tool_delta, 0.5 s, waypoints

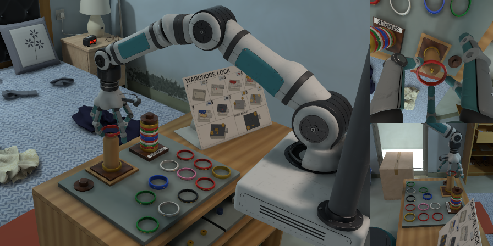R -215 714 1295, 0 100 0, -96 0 -29, 66, tips 0 -40 146, 89 -29 145, 24 33 146, -24 33 146, -89 -29 145. Base. Camera 908, 2 47 88, 100 -5 0

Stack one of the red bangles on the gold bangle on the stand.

R500502545500500500485t500507498i500500500m496494498r505494498l500500500 B500500500
